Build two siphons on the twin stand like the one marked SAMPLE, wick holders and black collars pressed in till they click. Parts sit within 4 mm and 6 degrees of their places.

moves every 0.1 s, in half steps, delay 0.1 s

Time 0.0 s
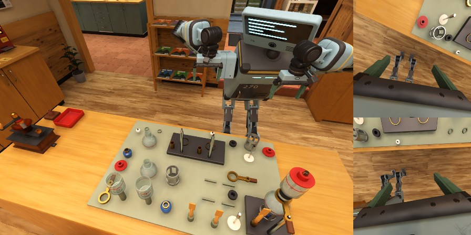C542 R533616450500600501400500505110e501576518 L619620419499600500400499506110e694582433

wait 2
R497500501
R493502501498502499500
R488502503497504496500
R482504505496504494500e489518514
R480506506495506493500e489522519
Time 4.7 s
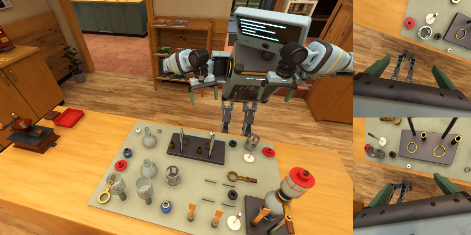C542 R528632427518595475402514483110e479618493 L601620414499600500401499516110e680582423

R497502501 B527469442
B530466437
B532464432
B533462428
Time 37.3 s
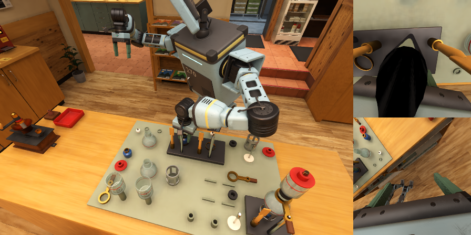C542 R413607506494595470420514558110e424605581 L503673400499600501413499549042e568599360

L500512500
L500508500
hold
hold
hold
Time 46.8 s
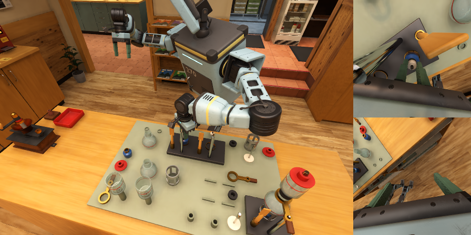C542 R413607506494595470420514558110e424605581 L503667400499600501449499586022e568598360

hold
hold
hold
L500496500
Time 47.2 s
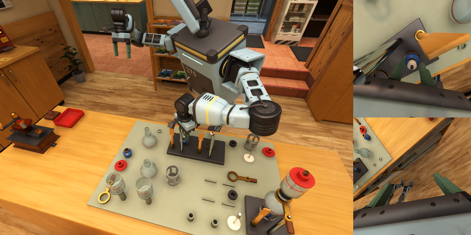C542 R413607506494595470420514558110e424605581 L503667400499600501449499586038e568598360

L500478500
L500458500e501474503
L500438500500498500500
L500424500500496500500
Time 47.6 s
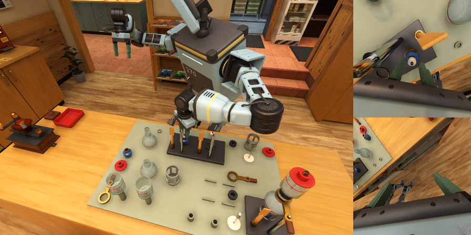C542 R413607506494595470420514558110e424604581 L503663400499600501449499586038e569595360

L500412500500492500500
L499402497500488500537
L495402487500484500500e509460504
L492412470500478500500e508464506
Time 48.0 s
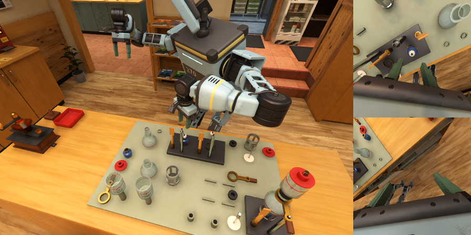C542 R413607506494595470420514558110e424604582 L503641400499600501443499582054e571588361

L488444447501472498500e509478504
L480478426500468500500
L478514416500466500500
L480536417500466500500
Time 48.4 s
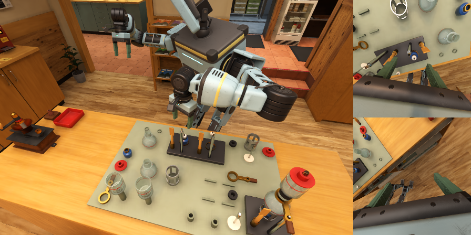C542 R413607506494595470420514558110e424604582 L500631389499600501429499570075e573583362

L480546417498464499500
L479548419498464499500
L478548421497466501500
L479552419499466502500
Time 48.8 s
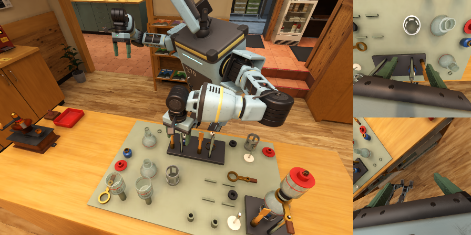C542 R413607506494595470420514558110e424604582 L495640372499600500413499549075e572588361

L480554422499466502500e483514498
L481558429498468499500
L485554444498476499500
L490546462497484501500
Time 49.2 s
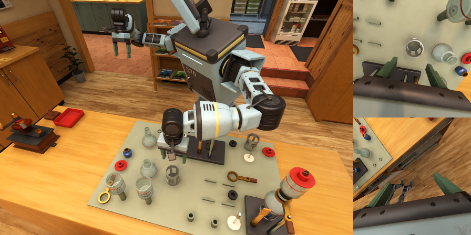C542 R413607506494595470420514558110e424605581 L491652355499600500403499526075e568592360

L493536479499492502500
L496530489
L499518497
hold
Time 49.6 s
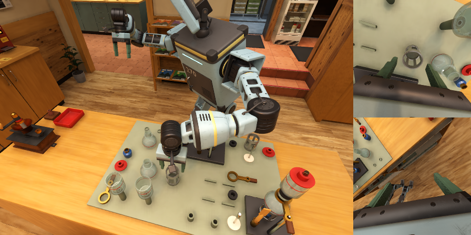C542 R413607506494595470420514558110e424605581 L489661349499600500402499519075e566595360

hold
L500500500
hold
L499510497
L497520496
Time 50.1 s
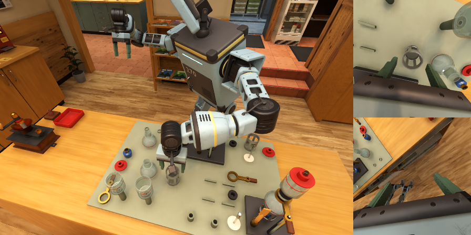C542 R413607506494595470420514558110e424605581 L489661349499600500402499519075e566595360

L499524497500498500500
L498524499
L500524500499500502500
L500522500
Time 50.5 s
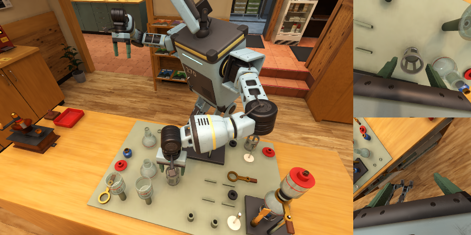C542 R413607506494595470420514558110e424605581 L489666349499600500402499518075e565597360

L500516500
L500510500
L500504500
hold
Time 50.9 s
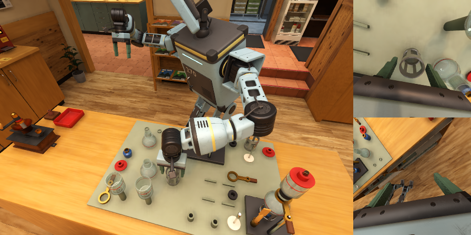C542 R413607506494595470420514558110e424605581 L489669349498600500402498518075e565599360

L500500500500500500460
L500500500500500500460
L500500500500500500460
L500500500500500500460
L500496500500500500490
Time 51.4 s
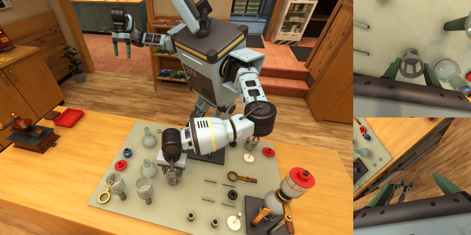C542 R413607506494595470420514558110e424605581 L489669349498600500402498518058e565599360

L500480500500500500490
L500458500500500500490
L499434502500502500500e506470501
L501416503500506500500e508462502
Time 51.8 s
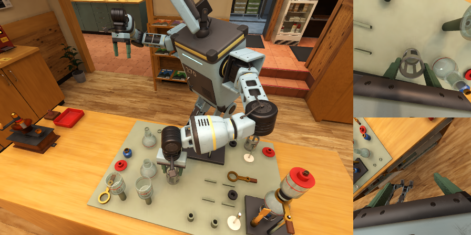C542 R413607506495595470420514558110e424605581 L489665349498600499402498518058e566597360

L501400507500508500500
L505396513501510498500
L508396529501514498500
L512404544500516500500
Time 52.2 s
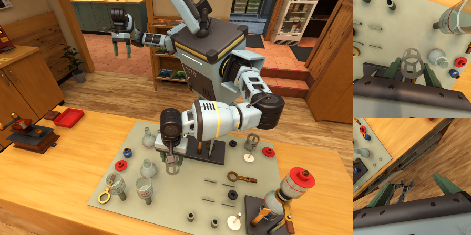C542 R413607506494595470420514558110e424605581 L489645350498600499403498524058e567589361

L515414561500518500500
L518426573501520498500e513466504
L522436584501522498500
L525444592500524500500
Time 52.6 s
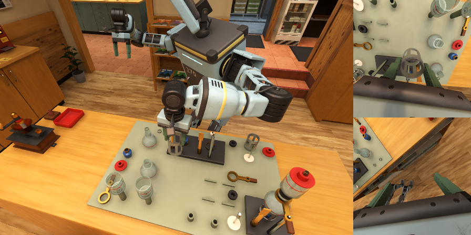C542 R413607506495595470420514558110e424605581 L493626362498600499407499537058e570583362

L525452594502524501500
L525458594503524499500
L526472599503524499500e499478506
L524496598501524498500e496482505
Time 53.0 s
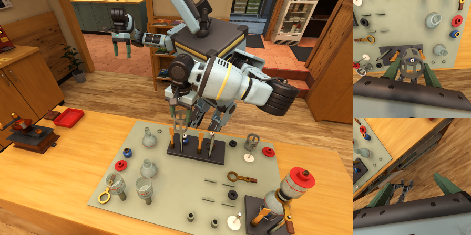C542 R413607506495595470420514558110e424605581 L498615382498600500415499553058e572578363

L519538580501522498500e496502498
L513576555503518499500e496522494
L507600528502512501500
L502606510500508500500
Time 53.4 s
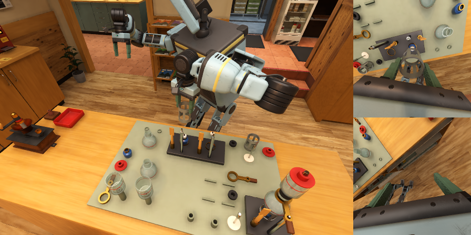C542 R413607506495595470420514558110e424605581 L503622399499600500424499565058e571578363

L499606502500506500500
L500600500500506500500
L500582500e498532495
L500566500e496518498
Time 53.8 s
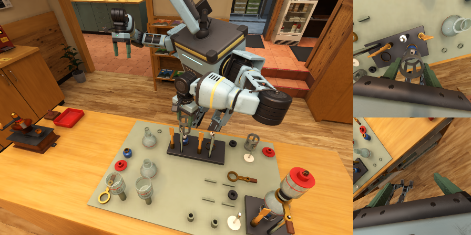C542 R413607506494595470420514558110e424605581 L503642400499600500428499569058e570588361

L500548500e499516497
L500536500
L500520500
hold
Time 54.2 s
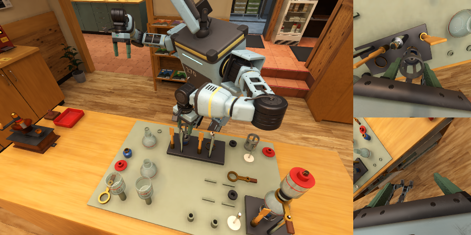C542 R413607506495595470420514558110e424605581 L503656400499600500428499570058e570592360

hold
hold
L499504497
L499510497501500503500
L500514500
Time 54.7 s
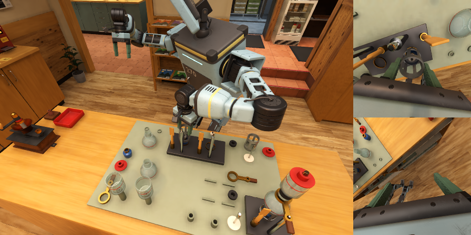C542 R413607506494595470420514558110e424605581 L503656400499600500428499570058e570592360

L500518500
L500526500
L500530500
L500522500
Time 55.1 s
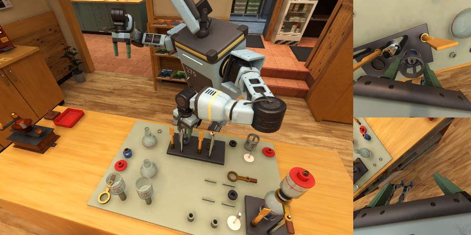C542 R413607506494595470420514558110e424605581 L503660400498600501428498570058e570594360

L500512500
L500504500
hold
hold
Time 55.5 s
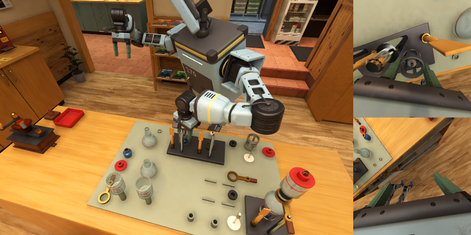C542 R413607506494595470420514558110e424605581 L503664400498600501428498570058e570596360

L500500500500500500516
hold
hold
hold
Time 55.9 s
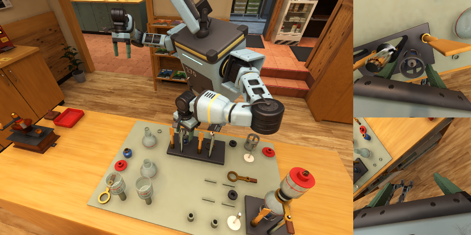C542 R413607506494595470420514558110e424605581 L503664400498600501428498570074e570596360

L500490500
L500472500
L500448500
L502428496e510464503
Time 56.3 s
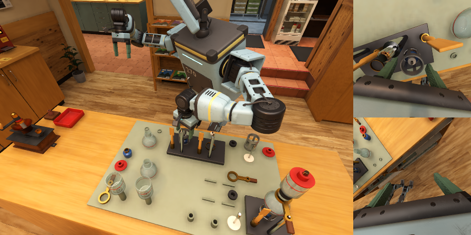C542 R413607506494595470420514558110e424605581 L503660400498600501428498570074e570595360

L505414485
L510408469
L515412451
L521422434
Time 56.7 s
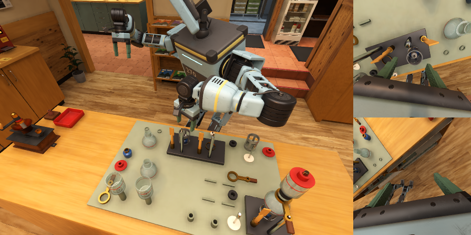C542 R413607506494595470420514558110e424605581 L504644397498600500428498570074e574588361

L524434423499500497500
L527446416e541494507
L526460419e536496508
L521480433e529500505
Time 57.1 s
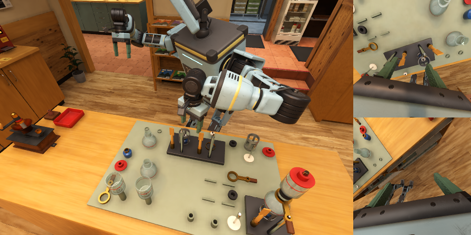C542 R413607506494595470420514558110e424605581 L509628379498600500428499570074e584586362

L515500450
L509514469
L504520487
hold
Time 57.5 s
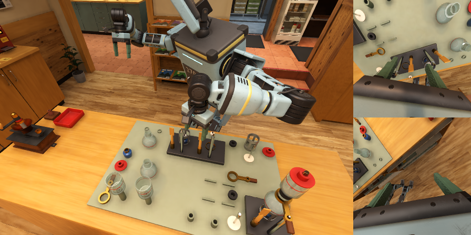C542 R413607506494595470420514558110e424604582 L512628369499600500428499570074e589587363

L500502500
hold
hold
B500500503
B500500511
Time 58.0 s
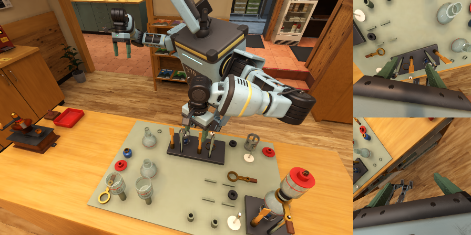C542 R413607506494595470420514558110e424604582 L512629369499600500428499570074e589588363

B500500523
B500500536
B500500548
B501500557
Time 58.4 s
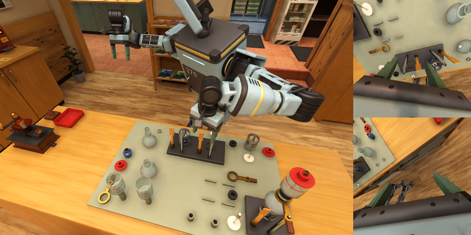C542 R413607498496595469416514553110e419604574 L521629367499600500424499565074e598588366

B501501565
B501501571
B500500575
B500500577
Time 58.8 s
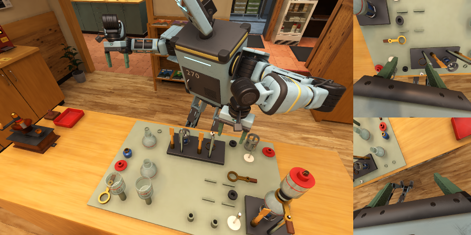C542 R417607469503595470407514534110e408604548 L550629364499600499412499547074e623588377

B501500579
B501500577
B501500572
B500501566
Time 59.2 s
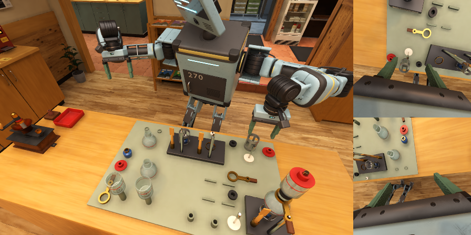C542 R428607440510595471402514511110e401604515 L581629369499600499403499526074e649588398

B500501557
B500500548
B501500538
L498500499 B501500527
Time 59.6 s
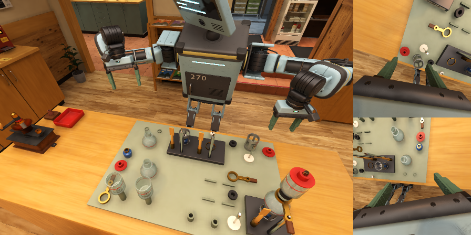C542 R440607421515595473401514495110e401604489 L603629377499600499400499510074e666588418

B500500515
hold
hold
hold
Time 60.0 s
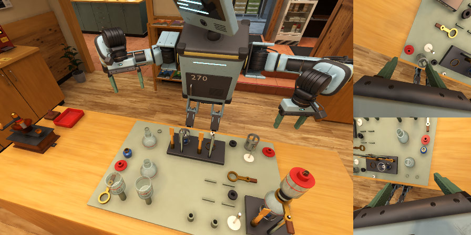C542 R443607417516595474401514491110e402604481 L608629379499600499400499506074e670588424

hold
hold
hold
hold
R497502488502504501460e501492494
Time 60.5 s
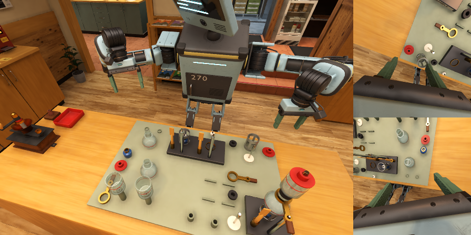C542 R443607417516595474401514491110e401604481 L608629379499600499400499506074e670588424

R492508474502510501460e501486494
R489528463505520503460e500488496
R486550460507530503466e501486498
R487564458509534504500e503494493
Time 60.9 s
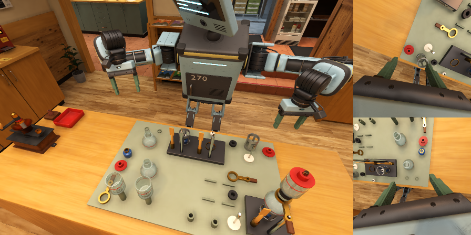C542 R441610412513596475401513499080e402602480 L608629379499600499400499506074e670588424

R486566460509536504500e505506485
R486570460510536503500
R488570461510536503500
R488566461510536503500
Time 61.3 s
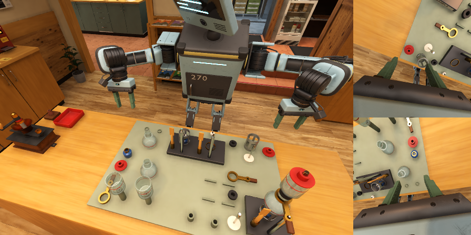C542 R438624404504598480404510526060e403603477 L608629379499600499400499506074e670588424

R489568463511538501500
R489570463510538498500
R488570461509536500500
R490570462509536500500
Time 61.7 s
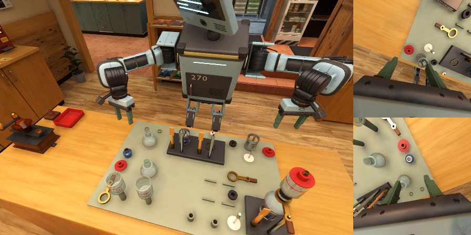C542 R436638395499599487415506552060e406608470 L608629379499600499400499506074e670588424

R491570463510536498500
R491572464511536496500
R490574466508534497500
R492572471506530496500
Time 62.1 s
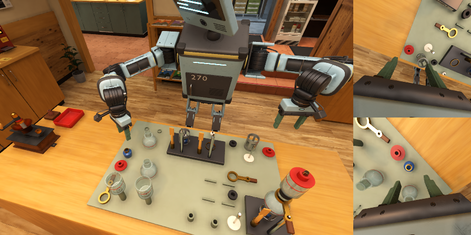C542 R434652388498600494429503571060e411614462 L608629379499600499400499506074e670588424

R495562478505524498500
R497550488503514499500
R499536493500506500500
R499520497
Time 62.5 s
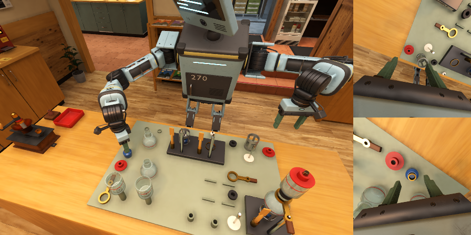C542 R433667382500600500446500584060e415619458 L608629379499600499400499506074e670588424

hold
hold
R500498500
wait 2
R501508503
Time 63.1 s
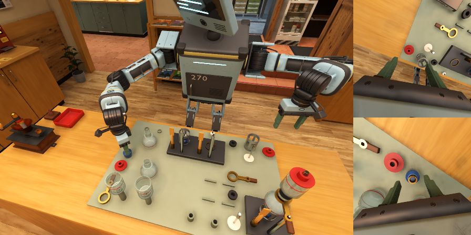C542 R432670382500600499446500584060e415620458 L608629379499600499400499506074e670588424

R501520503
R501530503
R500534500
R500536500
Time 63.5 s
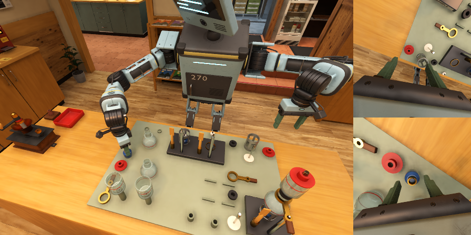C542 R433673382500600499446500584060e415621458 L608629379499600499400499506074e670588424

R500534500
R500524500
R499514502
hold
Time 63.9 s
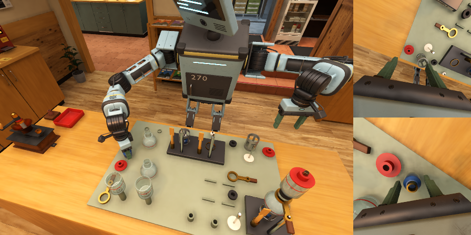C542 R433680382500600499446500584060e416624458 L608629379499600499400499506074e670588424

hold
R500498500500500500460
R501500498500500500460
R501500498500500500460
